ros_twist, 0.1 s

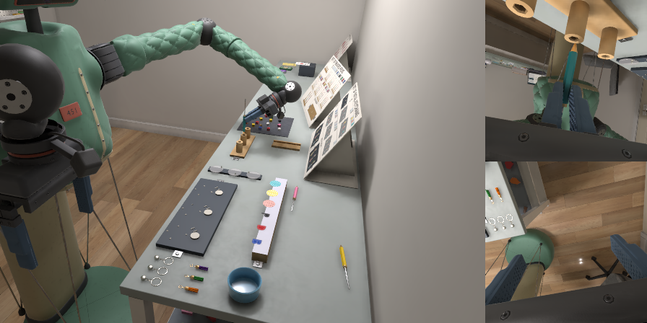R 508 -538 1191, 0 0 -100, 0 -100 0, 110. L 571 449 989, -75 -43 -50, 49 -87 0, 10. Base. Camera 834 -859 1526, -18 86 -48, 97 23 4

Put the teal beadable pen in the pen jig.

right_twist: {linear: {x: 0.000, y: 0.000, z: 0.000}, angular: {x: 0.00, y: 0.00, z: 0.00}}
right_gripper: {position: 0.110}
left_twist: {linear: {x: 0.002, y: 0.013, z: -0.019}, angular: {x: 0.08, y: 0.05, z: -0.09}}
left_gripper: {position: 0.006}
cmd_vel: {linear: {x: 0.000, y: 0.000}, angular: {z: 0.00}}
